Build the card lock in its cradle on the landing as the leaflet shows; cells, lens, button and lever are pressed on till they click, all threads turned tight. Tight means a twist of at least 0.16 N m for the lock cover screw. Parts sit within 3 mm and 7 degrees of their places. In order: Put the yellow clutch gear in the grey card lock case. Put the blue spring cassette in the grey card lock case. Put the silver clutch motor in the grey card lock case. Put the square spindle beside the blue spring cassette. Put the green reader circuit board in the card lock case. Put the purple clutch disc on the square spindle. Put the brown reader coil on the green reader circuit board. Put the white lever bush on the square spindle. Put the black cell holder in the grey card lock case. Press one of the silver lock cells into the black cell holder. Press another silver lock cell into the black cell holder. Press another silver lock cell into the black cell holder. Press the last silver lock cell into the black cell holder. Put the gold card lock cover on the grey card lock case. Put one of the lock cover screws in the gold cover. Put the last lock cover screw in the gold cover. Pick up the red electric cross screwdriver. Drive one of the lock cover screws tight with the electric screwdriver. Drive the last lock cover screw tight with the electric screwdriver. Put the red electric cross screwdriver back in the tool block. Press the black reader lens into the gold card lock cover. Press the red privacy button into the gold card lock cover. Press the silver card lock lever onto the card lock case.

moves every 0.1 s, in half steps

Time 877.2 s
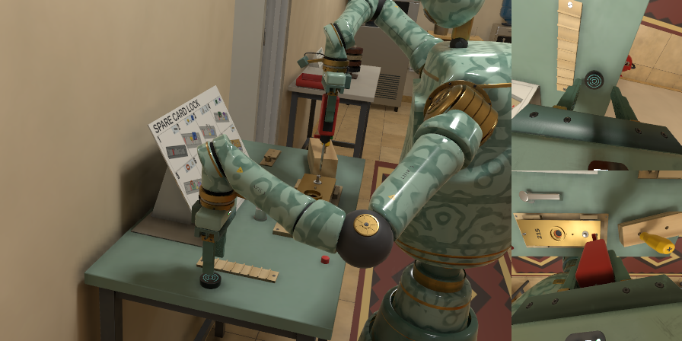C522 R560601598501600501501499600042e593528660 L493643476500600500475500403055e554602437

hold
R503498501
hold
hold
hold
R502502499
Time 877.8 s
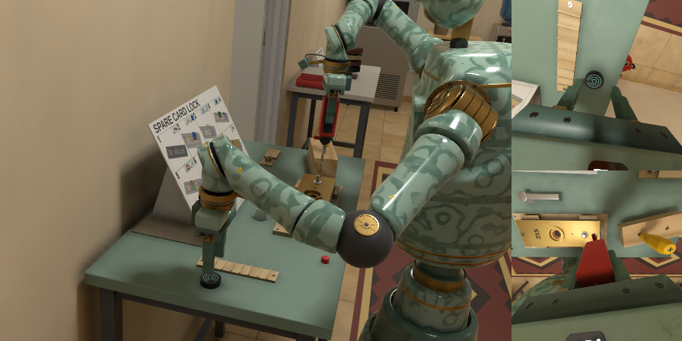C522 R561601599500600501501499600042e594529660 L493643476500600500475500403055e554602437

R502508499
R502510499
R502508499
R502508499
R500510500500500500500
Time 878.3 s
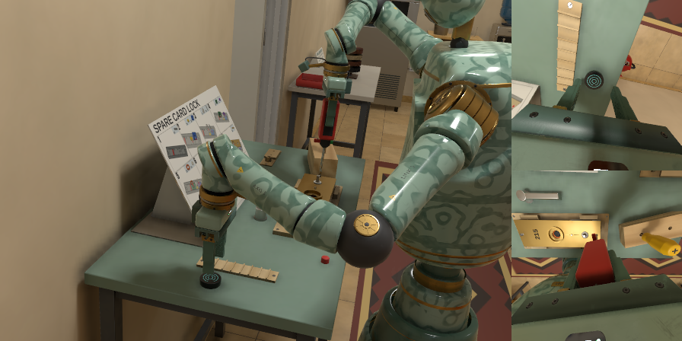C522 R561603598499600501501499600042e593530661 L494643476500600500475500403055e554602437

hold
R501508502
hold
hold
R500508500
